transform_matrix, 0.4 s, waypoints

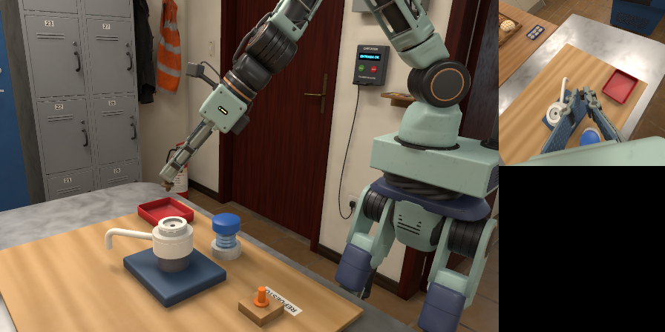R 617 -219 176, 47 -40 -79, -66 -75 -1, 11. Camera 977 363 408, -66 -69 -31, -73 68 4
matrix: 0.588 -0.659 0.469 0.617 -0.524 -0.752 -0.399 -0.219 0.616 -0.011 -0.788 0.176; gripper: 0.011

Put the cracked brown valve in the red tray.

matrix: 0.484 -0.790 0.377 0.561 -0.628 -0.613 -0.479 -0.327 0.609 -0.005 -0.793 0.112; gripper: 0.006
